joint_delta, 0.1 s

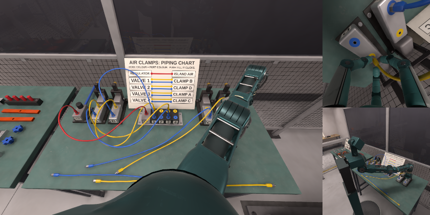R joints 25 71 30 -14 -108 -63, 647 -238 89, 35 24 -91, 75 51 42, 24, tips 0 -20 152, 17 10 153, -18 10 152. Torso joints 610. Base. Head 13 51. Camera 104 17 650, 61 14 -78, 22 -97 0

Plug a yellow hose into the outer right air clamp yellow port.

R499490522499488498501t500500500i500500500m500500500 E500500
